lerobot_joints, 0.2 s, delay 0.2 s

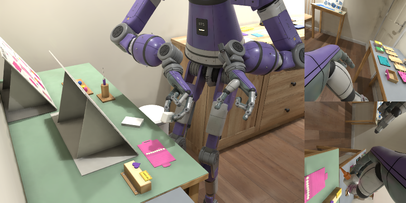R joints 61 14 -79 100 6 -49 -18, 474 139 915, 78 -1 -62, -3 100 -5, 16, tips 15 31 124, 23 62 125, 7 62 125, -10 42 56. L joints 0 35 -14 136 152 85 -47, 397 303 951, 77 -7 -63, -8 -100 2, 51, tips 15 -2 124, 15 -92 125, 6 -43 74, -10 -40 66. Torso joints 496. Base. Camera 1138 570 1385, -70 -54 -47, -60 80 -1
{"right_j1.pos": 60.8, "right_j2.pos": 14.3, "right_j3.pos": -78.5, "right_j4.pos": 99.8, "right_j5.pos": 6.2, "right_j6.pos": -49.2, "right_j7.pos": -18.2, "right_grip.pos": 16, "right_thumb_x.pos": 15.4, "right_thumb_y.pos": 31.1, "right_thumb_z.pos": 123.9, "right_index_x.pos": 23.5, "right_index_y.pos": 61.6, "right_index_z.pos": 125.2, "right_middle_x.pos": 6.7, "right_middle_y.pos": 62.0, "right_middle_z.pos": 124.7, "right_ring_x.pos": -10.0, "right_ring_y.pos": 42.0, "right_ring_z.pos": 55.8, "left_j1.pos": -0.3, "left_j2.pos": 35.0, "left_j3.pos": -14.3, "left_j4.pos": 136.0, "left_j5.pos": 152.5, "left_j6.pos": 85.1, "left_j7.pos": -46.7, "left_grip.pos": 53, "left_thumb_x.pos": 15.2, "left_thumb_y.pos": -1.6, "left_thumb_z.pos": 124.3, "left_index_x.pos": 14.6, "left_index_y.pos": -91.6, "left_index_z.pos": 125.4, "left_middle_x.pos": 6.0, "left_middle_y.pos": -43.4, "left_middle_z.pos": 74.2, "left_ring_x.pos": -9.9, "left_ring_y.pos": -40.5, "left_ring_z.pos": 65.5, "t1.pos": 496.3, "forward.pos": 0.0, "left.pos": 0.0, "turn_left.pos": 0.0}

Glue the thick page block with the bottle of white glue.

{"right_j1.pos": 62.2, "right_j2.pos": 20.6, "right_j3.pos": -64.6, "right_j4.pos": 112.2, "right_j5.pos": 29.2, "right_j6.pos": -64.2, "right_j7.pos": -5.3, "right_grip.pos": 1, "right_thumb_x.pos": 16.2, "right_thumb_y.pos": 41.2, "right_thumb_z.pos": 121.0, "right_index_x.pos": 22.8, "right_index_y.pos": 57.0, "right_index_z.pos": 123.7, "right_middle_x.pos": 6.4, "right_middle_y.pos": 57.1, "right_middle_z.pos": 122.9, "right_ring_x.pos": -10.0, "right_ring_y.pos": 42.0, "right_ring_z.pos": 55.7, "left_j1.pos": -0.3, "left_j2.pos": 34.9, "left_j3.pos": -14.5, "left_j4.pos": 135.9, "left_j5.pos": 152.3, "left_j6.pos": 85.2, "left_j7.pos": -46.7, "left_grip.pos": 53, "left_thumb_x.pos": 15.2, "left_thumb_y.pos": -1.7, "left_thumb_z.pos": 124.3, "left_index_x.pos": 14.7, "left_index_y.pos": -91.1, "left_index_z.pos": 125.4, "left_middle_x.pos": 6.0, "left_middle_y.pos": -43.2, "left_middle_z.pos": 74.1, "left_ring_x.pos": -10.0, "left_ring_y.pos": -41.3, "left_ring_z.pos": 64.8, "t1.pos": 496.6, "forward.pos": -0.1, "left.pos": 0.2, "turn_left.pos": 0.0}
